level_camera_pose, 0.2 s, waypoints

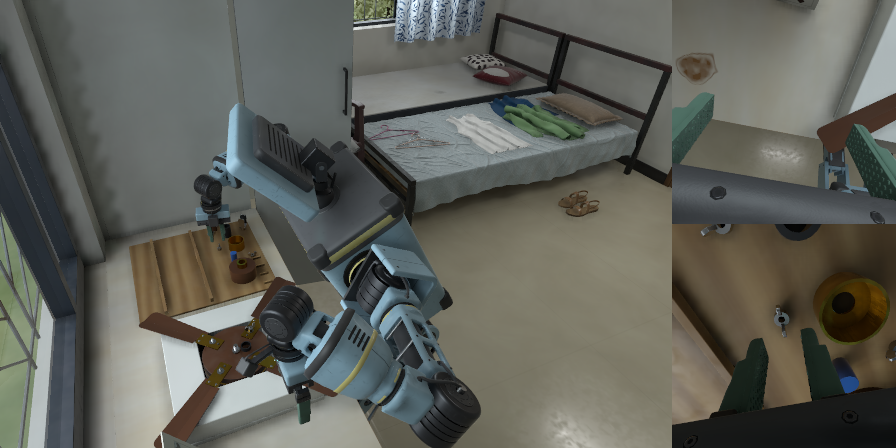R -418 1021 1363, 1 100 0, 98 -1 21, 29. L -78 783 561, 0 100 1, -39 0 92, 110. Base. Camera 1089, 0 58 82, 100 0 0
R396755591501600500598499521029 L480696390500600501461500592110 B500500500

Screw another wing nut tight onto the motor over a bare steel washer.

R395758592501600500598499522029
